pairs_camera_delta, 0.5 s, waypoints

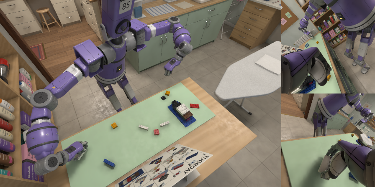R -348 340 787, 3 62 78, 48 -70 53, 58, tips 15 9 124, 23 82 125, 6 82 125, -10 41 58. L 203 -142 1029, 3 61 79, 84 -44 31, 0, tips 21 -44 80, 17 -47 124, 6 -44 75, -10 -40 66. Base. Camera 1729, -3 -62 -79

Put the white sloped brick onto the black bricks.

R: position x=+107 y=-54 z=+20 rotation rx=+0.3 ry=+3.1 rz=+4.4 grip=-15 thumb thumb_x=+2 thumb_y=+31 thumb_z=-5 index index_x=-1 index_y=-16 index_z=-2 middle middle_x=+0 middle_y=-16 middle_z=-4 ring ring_x=+0 ring_y=+1 ring_z=-2 | L: position x=+0 y=+0 z=+0 thumb thumb_x=+1 thumb_y=+0 thumb_z=+1 index index_x=+0 index_y=-1 index_z=+1 middle middle_x=+0 middle_y=+0 middle_z=+1 ring ring_x=+0 ring_y=+0 ring_z=+0 | base forward=+0 left=+0 turn_left=+0.0
